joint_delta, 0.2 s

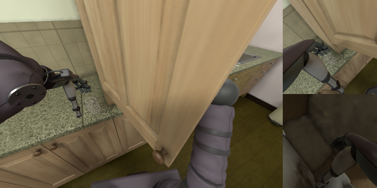R joints -2 30 14 83 -25 -28 -23, 851 -121 1165, 92 14 -36, 27 43 86, 114, tips 15 -25 137, 21 109 141, 3 109 141, -12 110 136, -28 107 120. L joints -44 -29 0 120 -37 69 47, 371 183 1138, 4 -14 -99, -100 -1 -4, 114, tips 15 24 137, 21 -109 141, 4 -109 140, -13 -110 136, -28 -111 118. Torso joints 370. Camera 56 -10 1423, 75 -9 -65, -12 -99 0

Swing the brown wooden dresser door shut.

R482471488537542492470500t500500500i500500500m500500500r499501500l500504498
